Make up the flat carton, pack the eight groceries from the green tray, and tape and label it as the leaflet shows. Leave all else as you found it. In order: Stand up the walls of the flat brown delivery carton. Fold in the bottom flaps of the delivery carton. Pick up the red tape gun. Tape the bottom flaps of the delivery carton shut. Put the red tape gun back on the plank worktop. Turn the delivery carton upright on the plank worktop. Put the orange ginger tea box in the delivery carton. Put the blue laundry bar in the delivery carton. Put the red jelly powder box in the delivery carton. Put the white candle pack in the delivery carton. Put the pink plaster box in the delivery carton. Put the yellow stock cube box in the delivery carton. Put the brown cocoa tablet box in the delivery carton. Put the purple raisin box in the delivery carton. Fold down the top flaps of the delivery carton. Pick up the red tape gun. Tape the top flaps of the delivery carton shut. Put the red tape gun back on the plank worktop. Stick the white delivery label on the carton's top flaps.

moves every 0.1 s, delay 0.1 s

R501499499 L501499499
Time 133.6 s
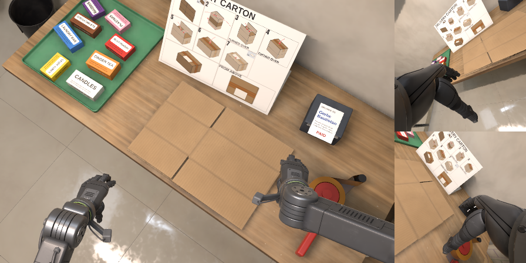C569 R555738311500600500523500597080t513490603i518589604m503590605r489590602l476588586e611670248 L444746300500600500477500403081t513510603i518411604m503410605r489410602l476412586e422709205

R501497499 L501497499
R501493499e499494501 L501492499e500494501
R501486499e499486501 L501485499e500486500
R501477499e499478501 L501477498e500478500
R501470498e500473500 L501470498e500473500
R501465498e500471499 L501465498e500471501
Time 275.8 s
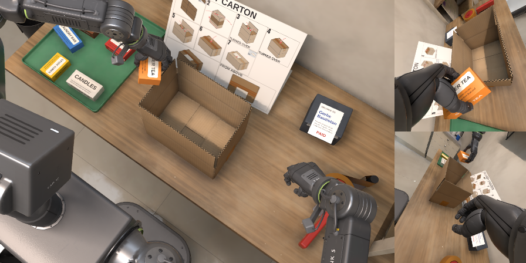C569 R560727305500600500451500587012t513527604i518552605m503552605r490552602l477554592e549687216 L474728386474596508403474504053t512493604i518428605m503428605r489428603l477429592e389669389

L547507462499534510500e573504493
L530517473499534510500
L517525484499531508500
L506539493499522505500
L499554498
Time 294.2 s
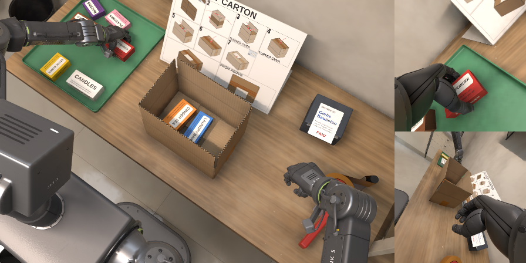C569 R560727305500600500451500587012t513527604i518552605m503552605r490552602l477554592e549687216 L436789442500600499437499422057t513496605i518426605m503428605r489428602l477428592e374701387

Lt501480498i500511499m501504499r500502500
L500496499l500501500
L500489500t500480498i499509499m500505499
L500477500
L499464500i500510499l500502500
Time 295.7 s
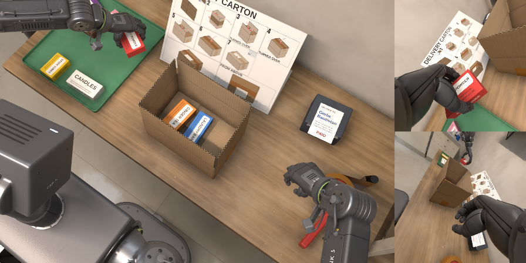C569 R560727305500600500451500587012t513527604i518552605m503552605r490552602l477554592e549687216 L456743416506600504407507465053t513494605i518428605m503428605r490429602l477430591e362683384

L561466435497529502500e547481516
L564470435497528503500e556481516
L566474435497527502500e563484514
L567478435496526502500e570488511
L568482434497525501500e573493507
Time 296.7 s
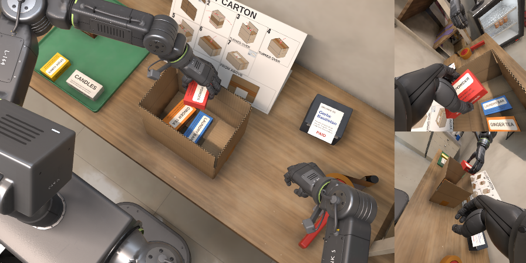C569 R560727305500600500451500587012t513527604i518552605m503552605r490552602l477554592e549687216 L506727365499600496407500537053t513494605i518428605m503428605r490429602l477430591e410674390

L519532475503524498500
L509550487
L504566493501508499500e515538496
L502575496e513540495
L502578497e512541493
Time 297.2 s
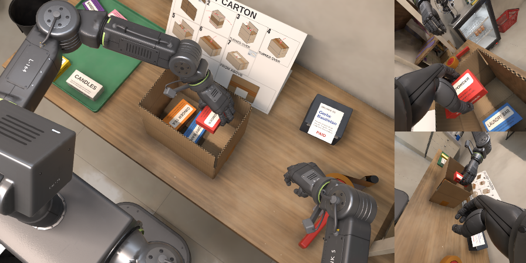C569 R560727305500600500451500587012t513527604i518552605m503552605r490552602l477554592e549687216 L513744357499600499419500559053t513494605i518428605m503428605r490429602l477430591e424685387

L501579497
L501579496
L501579497
L501569497e511544483
L500550498t497481498m500506499l500503501
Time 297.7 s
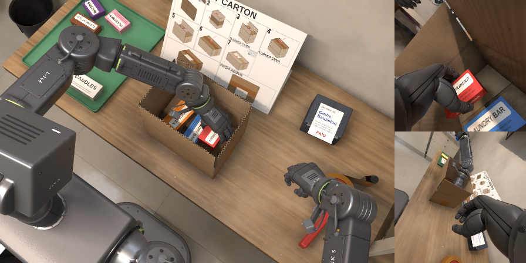C569 R560727305500600500451500587012t513527604i518552605m503552605r490552602l477554592e549687216 L515776356499600499420500560053t513494605i518428605m503428605r490429602l477430591e429703383

L499531498
L499519498
L499512499t499490500i500505500m500503500r500501500l500501500
Lt501500500i500499500m501500500r500501500l500500499
Lt501501500m500499500r500499500l500499500
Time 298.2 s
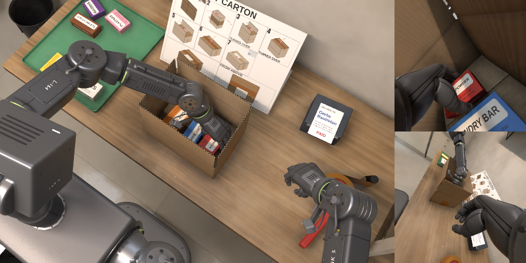C569 R560727304500600500451500587012t513527604i518552605m503552605r490552602l477554592e549687216 L515788355500600500420500560054t512495605i518429605m503428605r490428602l477429592e431713379

Lt501501500i500498500m500498500r500498500l500498500
L498500500t500502500i500498500m500497500r500497500l500497500
Lt500503500i500497500m500497500r500497500
Lt500506500i500495500m500495500r500494500l500492498
Lt500506500
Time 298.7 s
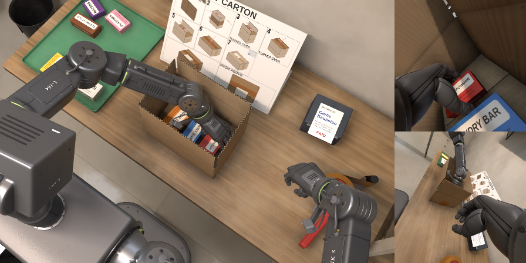C569 R560727305499600500451500587012t513527604i518552605m503552605r490552602l477554592e549687216 L515788355500600500420500560060t513497605i518425605m503425605r490425602l477426591e431713379

Lt499506499l500495499
L499499500
L499491500
L499477500
L498457500e496472512
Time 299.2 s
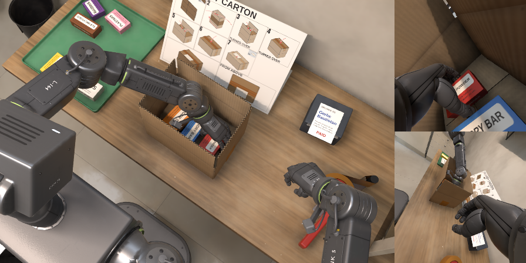C569 R560727305499600500451500587012t513527604i518552605m503552605r490552602l477554592e549687216 L515787355500600500420500560068t512502604i518421605m503421605r490421602l477420590e431713379

L497438501t500501500e494460515
L496423501t500498500e492451516
L495415502e490450514
L495412501t500497500e489450511
Re501501501 L495411502e489452508
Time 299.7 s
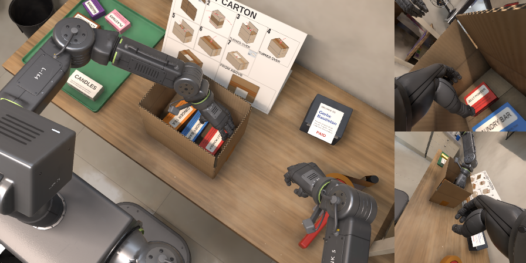C569 R560727305499600500451500587012t513527604i518552605m503552605r490552602l477554592e549687216 L514761356500600500420500559068t512501604i518421605m503421605r490421602l477420590e428698385

L492412504e486455506
L487415508e482458505
L473430517
L455453530
L440478539499494501500t500503500i499497500m500497500r500497500l500498499
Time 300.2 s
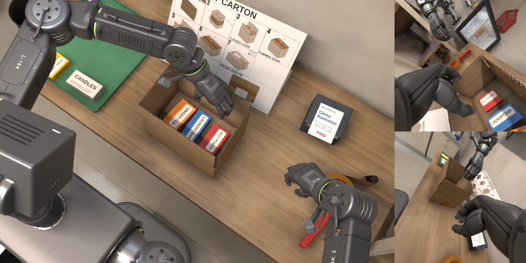C569 R560727304499600500451499587012t513527604i518552605m503552605r490552602l477554592e549687216 L510730360500600500420500559066t512500604i518421605m503421605r490421602l477420590e421680388

L432496543499483502500e428495509
L430508541498473503500e423495504
L430513536498467503500e423496498
L431516532498466503500e425500493
L432519529499465503500e428503488
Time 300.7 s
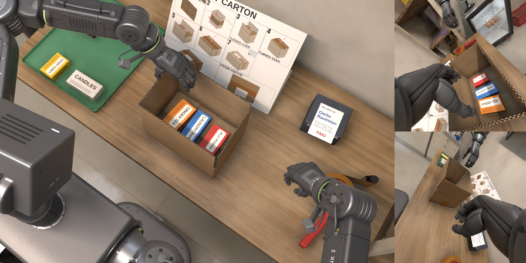C569 R560727305499600500451500587012t513527604i518552605m503552605r490552602l477554592e549687216 L484729376498600499406499535072t512503604i517418605m503419605r490418602l477420590e393677391

L432524528499465502500e432508483
L433528527500465502500e436511479
L434532526500466501500e438515475
L436535524501467501500
L438538522501467501500
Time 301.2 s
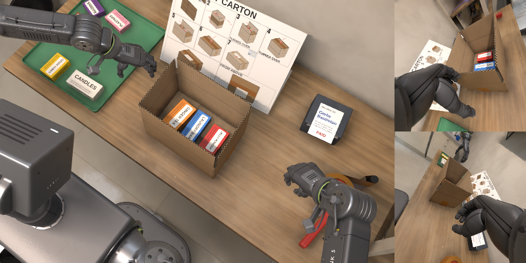C569 R560727305499600500451500587012t513527604i518552605m503552605r490552602l477554592e549687216 L458739388498600497401497488072t512503604i517418605m503419605r490418602l477420590e365680385

L440540520502468500500
L441542519502469500500
L441543518502469500500
L440544519502469500500
L439545520502469500500
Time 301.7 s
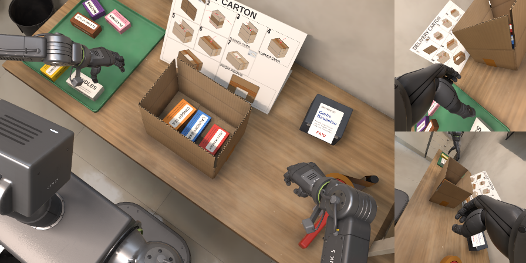C569 R560727305500600500451500587012t513527604i518552605m503552605r490552602l477554592e549687216 L435756396499600498415498447072t512503604i517418605m503418605r490418602l477420590e346688373

L448538517501475500500
L465524511501484500500
hold
hold
L498501500
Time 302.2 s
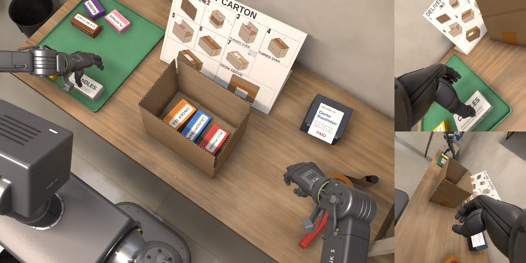C569 R559727305500600500451500587012t513527604i518552605m503552605r490552602l477554592e549687216 L419767402500600499433499426072t512503604i517418605m503418605r490418602l477420590e338691365

hold
L496502500500499500500
L480513506500492500500
L465524511501485500500
L466523510501486500500
L478515506
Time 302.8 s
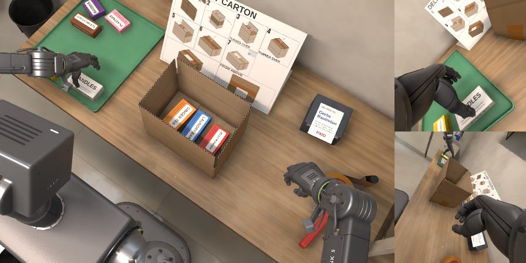C569 R560727305500600500451500587012t513527604i518552605m503552605r490552602l477554592e549687216 L415770404500600499438499422072t512503604i517418605m503418605r490418602l477420590e337691363

hold
L497502500
hold
hold
L500522498500499500500
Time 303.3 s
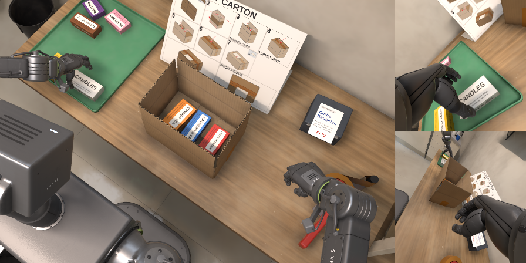C569 R560727305500600500451500587012t513527604i518552605m503552605r490552602l477554592e549687216 L409774405500600500444500417072t512503604i517418605m503418605r490418602l477420590e336691362

L500543497
L501548497
L500537497t500495500i500503500m500503500r500502500l500503501
L500520498t500489500i500509500m500509500r500508500l500508502
Lt500486500i500512500m500512500r500512500l500511502
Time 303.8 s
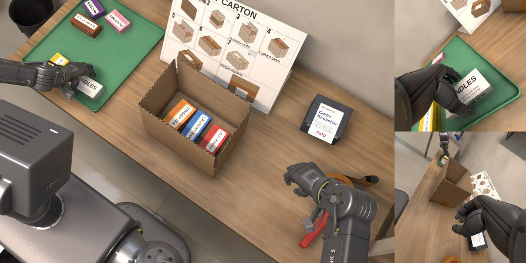C569 R560727305500600500451500587012t513527604i518552605m503552605r490552602l477554592e549687216 L409787405500600500445500417071t512502604i517419605m503419605r490418602l477420590e342694369

Lt500493500i500512500m500512500r500511500l499505500
Lt500494500i500505500m500505500r500505500l499496499
Lt500498500i501500500m500499500r500505500
Lt501489500i500502500m500499500r500504500l500497499
Lt501483499i500506500m500502500l500499500
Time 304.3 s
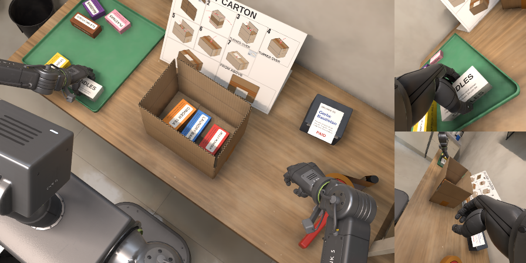C569 R560727305500600500451500587012t513527604i518552605m503552605r490552602l477554592e549687216 L409789405500600500445500417052t512494604i517429605m503430605r490430602l477426592e343695370

Lt501479498i500509500m500505500r500502500l500501500
L500493499i500510499m500505499
L500484499i500511499m500506499
L500471500r500503499
L499461500500501500500
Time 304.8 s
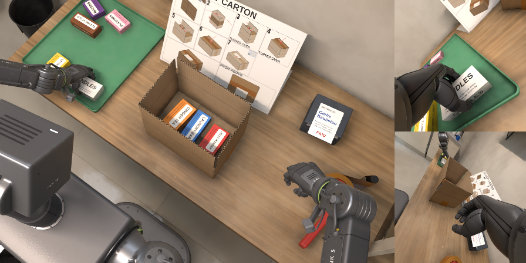C569 R560727305500600500451500587012t513527604i518552605m503552605r490552602l477554592e549687216 L409788405500600500445500417049t513491605i517429605m503430605r489430603l477426592e342694369

L500462500499504502500i500510499l500501500
L502469499498507505500
L505476498496511506500
L509479497495513505500
L513477494495516504500
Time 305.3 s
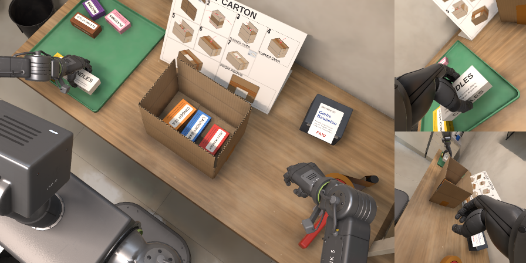C569 R560727305500600500451500587012t513527604i518552605m503552605r490552602l477554592e549687216 L410775405496600498440496420049t513491605i517430605m503430605r489430602l477427592e337691364

L517474491495518502500
L523471488495521499500
L530467485496523496500t499481497
L542460483497526493500
L552455480498530491500
